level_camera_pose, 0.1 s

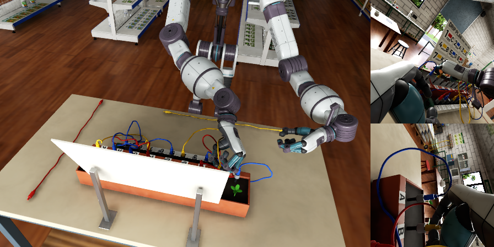R 145 729 579, -51 72 -48, 58 -13 -80, 1, tips 23 40 133, 28 66 136, 9 56 80. L 388 702 722, -86 31 39, 41 0 91, 12, tips 24 -35 133, 26 -81 135, 9 -54 93. Base. Camera 861, 3 66 75, 100 -4 0
R536682395449572452558487420001t500500500i500500500m500500500 L597676431414531539541500591012t500500500i500500500m500500500 B500500500

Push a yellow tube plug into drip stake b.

R536682395449571452558487420000t503516493i503486491 L597675431414531539541500591012t501501500i500499500
